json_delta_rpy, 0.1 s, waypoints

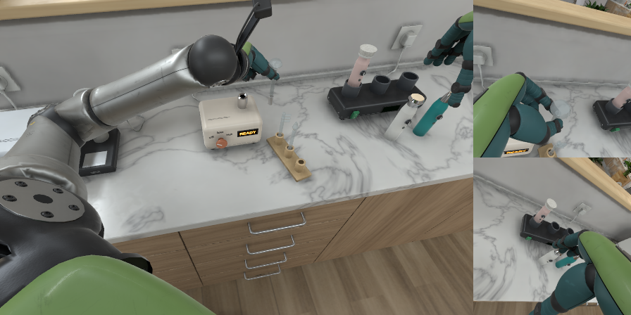R 615 0 1195, 0 0 -100, 89 46 0, 96, tips 15 -12 123, 21 106 124, 4 106 125, -13 107 122, -28 104 102. L 556 293 1116, 63 -43 -65, -55 -84 2, 0, tips 15 -37 124, 17 -57 125, 7 -45 63, -10 -42 56, -22 -42 51. Camera 109 47 1445, 49 38 -78, 62 -79 0

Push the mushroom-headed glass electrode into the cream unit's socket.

{"right": {"position": {"x": 0.1, "y": -0.1, "z": 0.0}, "rotation": {"roll": -0.1, "pitch": 0.0, "yaw": 0.0}}, "left": {"position": {"x": 8.4, "y": 54.3, "z": -1.9}, "rotation": {"roll": -0.1, "pitch": -0.7, "yaw": -5.0}, "grip": 0.01, "thumb": {"thumb_x": 1.0, "thumb_y": -8.5, "thumb_z": -2.6}, "index": {"index_x": 1.1, "index_y": 8.5, "index_z": -2.9}, "middle": {"middle_x": 0.0, "middle_y": 0.0, "middle_z": -0.1}, "ring": {"ring_x": -0.2, "ring_y": -0.2, "ring_z": -0.1}, "little": {"little_x": 0.8, "little_y": 1.0, "little_z": 0.7}}}
